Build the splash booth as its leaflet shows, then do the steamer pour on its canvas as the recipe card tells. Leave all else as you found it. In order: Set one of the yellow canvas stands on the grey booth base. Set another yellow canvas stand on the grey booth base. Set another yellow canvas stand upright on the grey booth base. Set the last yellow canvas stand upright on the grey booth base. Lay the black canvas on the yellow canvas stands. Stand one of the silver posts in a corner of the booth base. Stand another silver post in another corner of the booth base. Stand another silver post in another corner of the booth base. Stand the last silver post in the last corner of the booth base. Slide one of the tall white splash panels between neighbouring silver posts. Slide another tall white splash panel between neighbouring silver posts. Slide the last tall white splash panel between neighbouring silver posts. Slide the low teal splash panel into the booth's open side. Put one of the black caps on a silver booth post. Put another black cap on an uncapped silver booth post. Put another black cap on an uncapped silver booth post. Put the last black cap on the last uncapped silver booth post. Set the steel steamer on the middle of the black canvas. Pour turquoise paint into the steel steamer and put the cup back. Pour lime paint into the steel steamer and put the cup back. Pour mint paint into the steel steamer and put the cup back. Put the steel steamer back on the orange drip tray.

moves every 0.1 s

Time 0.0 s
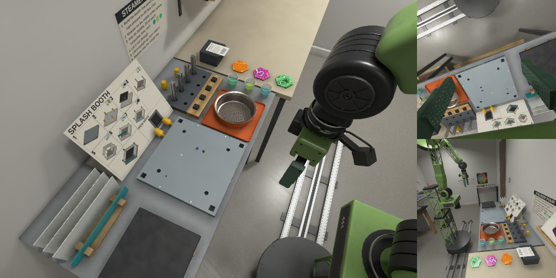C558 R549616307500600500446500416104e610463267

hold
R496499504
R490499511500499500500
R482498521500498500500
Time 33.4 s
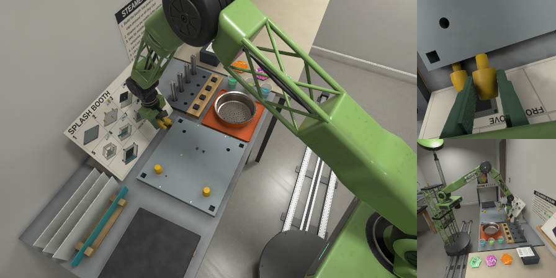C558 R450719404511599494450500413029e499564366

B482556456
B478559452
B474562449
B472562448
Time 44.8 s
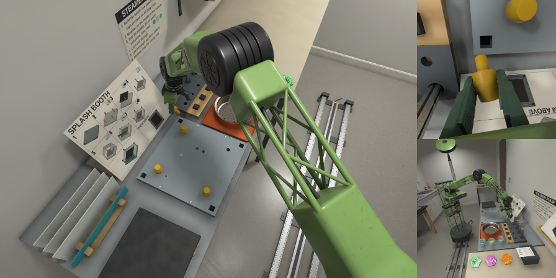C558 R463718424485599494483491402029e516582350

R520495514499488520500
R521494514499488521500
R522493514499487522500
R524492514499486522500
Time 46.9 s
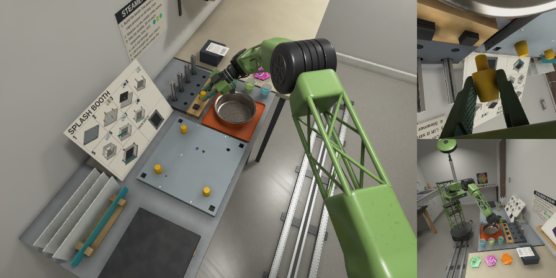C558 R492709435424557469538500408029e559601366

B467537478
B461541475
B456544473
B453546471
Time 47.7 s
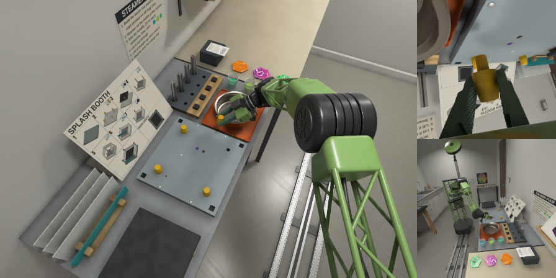C558 R511709402420557481522500403029e566601323

B454535474
B458531476
B464526480
B471520484
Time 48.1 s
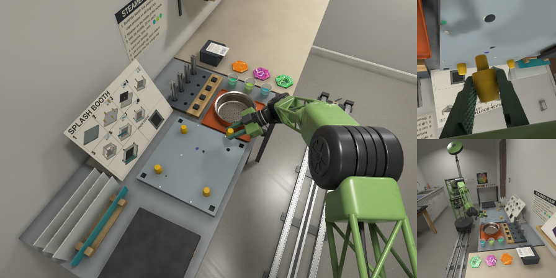C558 R521709385419557487515500401029e570601303

B480513489
R500501501500499500500 B488508494
R500501501
hold
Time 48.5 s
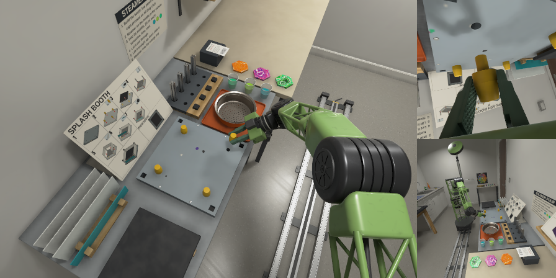C558 R523709380419558488514500401029e570601296

hold
hold
hold
R499507499
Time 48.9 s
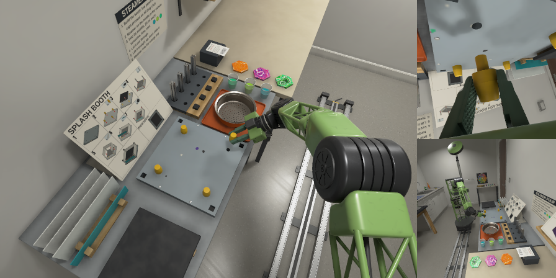C558 R523709380419558488514500401029e571601296

R498515499
R496523498
R495526498501499501500
R496523498
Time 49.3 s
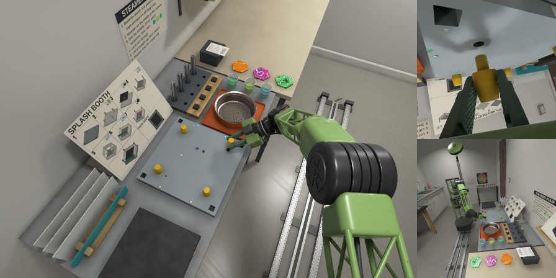C558 R522719379419557488515501401029e570608298

R498520499
R499515500
R500514500
R500516500
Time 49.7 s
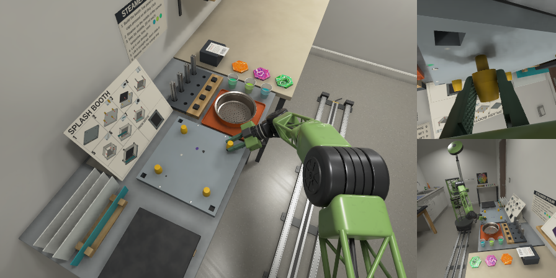C558 R521722379418556488515501401029e570613298

R499521500
R499522500
hold
hold
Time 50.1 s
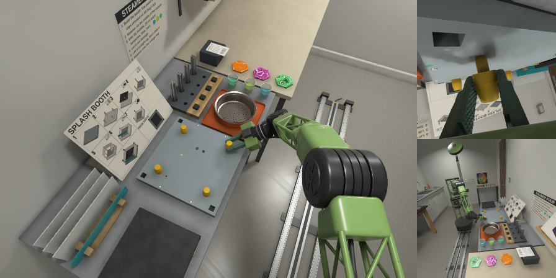C558 R521722379417554488515501401029e570615299

R500516500
R500509500500500498500
R499502500500500500500
R499495500501499502500
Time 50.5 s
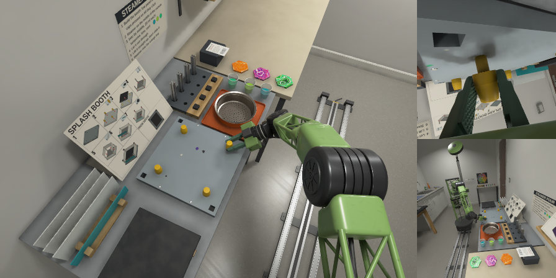C558 R521722379417554487515501401029e570614298

R498492500501499504500
R498492500500500505500
R499497500
hold
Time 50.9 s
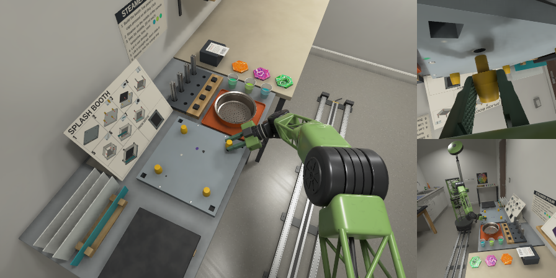C558 R520720379414550487516502401029e571614298

hold
hold
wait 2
R500501500499500501500
R500504500
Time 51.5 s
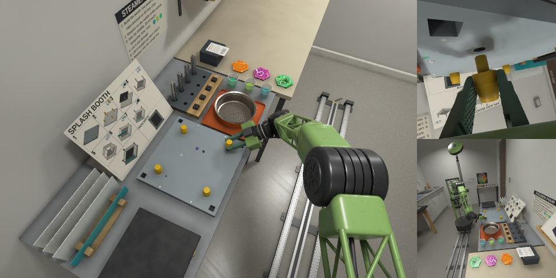C558 R520720379414549487516502401029e571615299

R501506500498499502500
R501505500
R500506500499500501500
R500506500
